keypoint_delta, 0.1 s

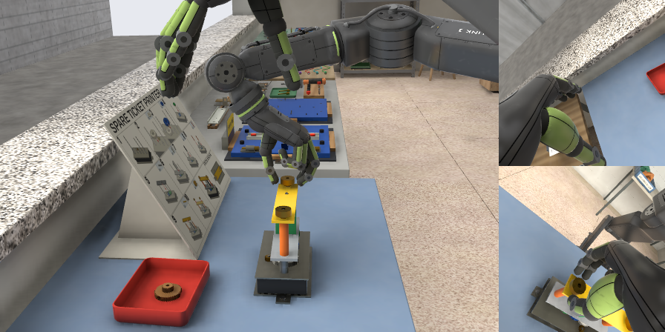R 58 360 963, 0 100 0, 100 0 -7, 32, tips 15 23 124, 24 70 125, 7 70 125, -10 40 66, -22 39 59. L -19 104 554, 0 100 0, 100 0 -5, 96, tips 15 12 123, 21 -106 124, 4 -106 125, -13 -107 122, -28 -104 102. Base. Camera 513, -1 33 94, 100 3 0

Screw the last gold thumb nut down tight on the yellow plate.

R500500499505500502496500501t500502500i500498500m499497500r500500500l500500500 L500500500500500500500500500 B500500500
